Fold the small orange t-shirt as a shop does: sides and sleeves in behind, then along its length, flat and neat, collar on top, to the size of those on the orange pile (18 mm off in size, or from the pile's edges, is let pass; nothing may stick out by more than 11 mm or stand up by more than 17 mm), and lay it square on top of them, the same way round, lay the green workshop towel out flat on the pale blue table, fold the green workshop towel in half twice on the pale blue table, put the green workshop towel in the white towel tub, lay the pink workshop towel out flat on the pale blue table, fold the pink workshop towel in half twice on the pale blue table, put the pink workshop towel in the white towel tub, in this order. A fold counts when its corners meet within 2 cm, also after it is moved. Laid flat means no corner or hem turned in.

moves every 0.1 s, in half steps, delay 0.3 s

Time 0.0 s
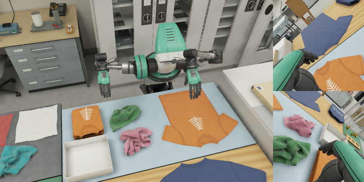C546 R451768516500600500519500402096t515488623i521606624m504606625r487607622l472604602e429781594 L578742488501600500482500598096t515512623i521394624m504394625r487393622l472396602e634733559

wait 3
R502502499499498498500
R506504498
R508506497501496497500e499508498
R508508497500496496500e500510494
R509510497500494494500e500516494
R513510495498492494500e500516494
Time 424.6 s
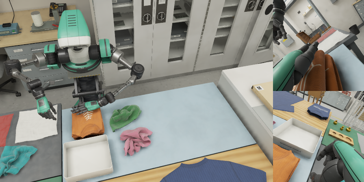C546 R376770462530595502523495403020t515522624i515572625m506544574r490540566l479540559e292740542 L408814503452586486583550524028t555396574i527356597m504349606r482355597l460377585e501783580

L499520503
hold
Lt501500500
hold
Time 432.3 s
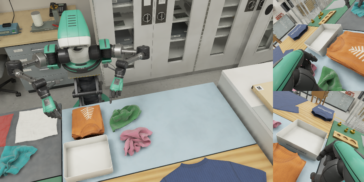C546 R387770464529596505528496404020t515522624i515572625m506544574r490540566l479540559e300739537 L463771504487599493518509598062t515506625i515400626m506456574r490460566l478461560e514753603

R573496514501492502500 L548506510501476502500t500499499i500497498
R571498514503492501500 L549512512503476501500t500500499i500498499
R571500514503492501500 L547512511503476501500t500498499i500499499
R571500512503492501500 L546512509503476501500t500497499i500503498
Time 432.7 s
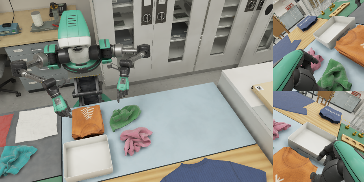C546 R402770467528596507533497406020t515522624i515572625m506544574r490540566l479540559e311736534 L473773506487599492501508600057t515503625i515404627m506456574r490460566l479461559e515754608

R569500513501492502500 L544512509501476502500t500496500i500503498
R569498513500492500500e556492494 L542514510501476502500t500494500i500492498
R569500515500492500500 L540514511503476501500t500492500i500499500
R567502514500494500500 L540514509503476503500t500486500i500509501m500500497r500500498l500500498
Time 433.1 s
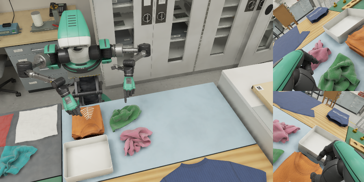C546 R416770470526596511539500408020t515522624i515572625m506544574r490540566l479540559e322736531 L482775508487599492485506599052t515500624i515409627m506456574r490460566l479461560e516756613

R566506512501494502500 L539516507501478504500t500497500i500506499m500500501r499500500l501500500
R565512510501494502500 L539520507501478502500t500498500i500505499m500500501r500500501l500500501
R565520510500492500500 L537522508501478502500t500498500i500498500r500500501l500500501
R565526510498492501500 L535524508501476502500t500489499i500506500m500500498r500500499l500500499
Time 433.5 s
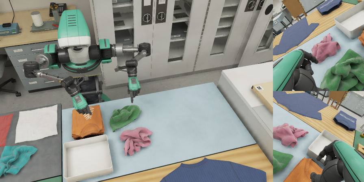C546 R430771473525596512543500410020t515522624i515572625m506544574r490540566l479540559e334736530 L491778510487599491468505595039t515488624i515412626m506456573r490460565l479461559e516757616

R565532508498494501500 L534526507501476504500t500499500i500503500m501500500r500499500l501500500
R564536506498494501500e560516508 L534528505501478504500t500499500i500508499m500500501r500500501
R563544504498494501500 L534530505501478502500t500500501i500501500m500500501r500500501
R562546505498494501500 L532532505501478502500t500492499i500506500m500500499r500500499l500500499
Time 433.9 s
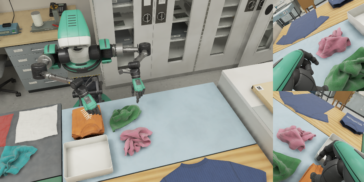C546 R443775475523596513548501412020t515522624i515572625m506544574r490540566l479540559e347739530 L498783511487598489454504589032t515483624i515415626m506456573r490460565l479461559e516758619

R562550505500494500500e564546511 L532534505501476502500t500497500m499500500r500500499l499500500
R558548502498494501500 L529534504501478504500t500497500i500505500m500500501
R554548501498494501500 L527532503501480502500i500505500m500500501r500500501
R544536503 L520526503501484502500t500498500i500505500l501500500
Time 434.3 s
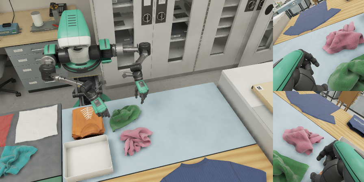C546 R456784476521597514552501415020t515522624i515572625m506544574r490540566l479540559e360745532 L505789512486598487441502581026t515480624i515421626m506456574r490460566l479461559e516759620

R531530503499496498500 L514520503501488502500i500503500
R518518502 L507510502500492500500t500492499i500508499m500500498r500500499l501500499
R508508499 Lt500499500i500502500m500500499r500500499l501500500
Lt500494499i500507499l500500499
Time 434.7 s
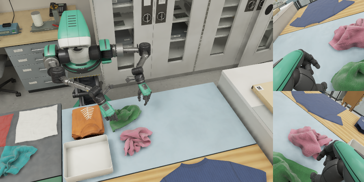C546 R466792476520597514555501416020t515522624i515572625m506544574r490540566l479540559e371752536 L510795512486598486431500572022t515479624i515427626m506457575r490460566l479461560e516760621

Lt500503500i500498500m500500501r500500501l500500501
hold
L501500502499500503500t500504501
L500500506497498503500
